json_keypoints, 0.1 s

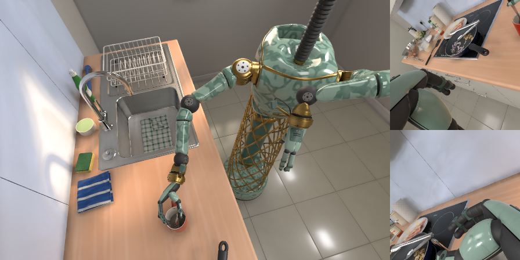R 599 -336 1078, 80 58 -16, 56 -81 -15, 30, tips 12 18 104, 18 61 105, 3 60 105. L 351 -20 1183, 0 0 -100, -100 0 0, 81, tips 13 10 103, 18 -89 104, 3 -89 105. Camera 691 -212 1771, -54 -16 -83, -22 98 -4
{"right": {"points": [503.1, -405.6, 1097.2, 584.9, -315.6, 1082.0, 613.0, -356.3, 1074.3], "thumb": [12.5, 17.9, 104.3], "index": [17.8, 60.9, 105.4], "middle": [3.1, 60.4, 105.3]}, "left": {"points": [351.4, -19.9, 1303.4, 301.0, -19.8, 1183.4, 401.6, -19.7, 1183.3], "thumb": [12.7, 10.3, 103.3], "index": [17.8, -89.0, 104.3], "middle": [3.5, -89.5, 105.3]}}

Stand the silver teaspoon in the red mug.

{"right": {"points": [503.2, -405.7, 1097.1, 584.9, -315.6, 1082.0, 613.1, -356.6, 1074.3], "thumb": [12.4, 17.8, 104.3], "index": [17.8, 60.6, 105.9], "middle": [3.1, 60.0, 105.0]}, "left": {"points": [351.5, -19.9, 1303.3, 301.0, -19.7, 1183.4, 401.6, -19.6, 1183.3]}}
